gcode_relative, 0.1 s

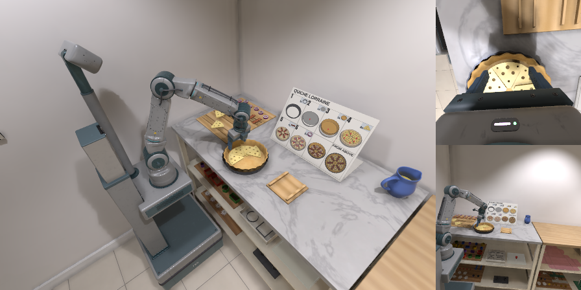R 435 -197 63, 1 24 -97, 100 -1 1, 88. Base. Camera -109 -882 820, 40 64 -65, 80 -60 -10

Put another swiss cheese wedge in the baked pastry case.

G91 G1 X11.7 Y-5.7 Z-1.5 A-2.6 B-0.3 C0.7 S48.2
